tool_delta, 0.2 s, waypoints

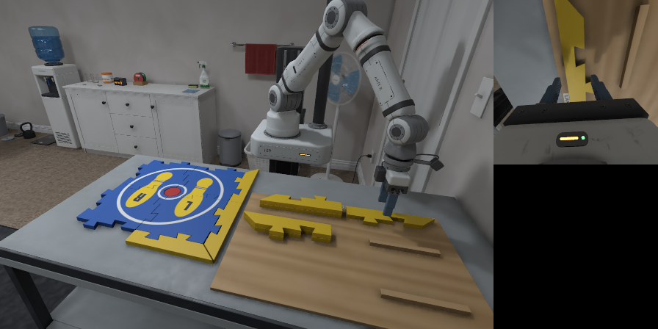R 396 442 630, -1 100 0, -24 0 -97, 58. Base. Camera 502, 0 45 89, 100 0 0

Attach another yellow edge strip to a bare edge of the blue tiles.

R500500502 B500500500
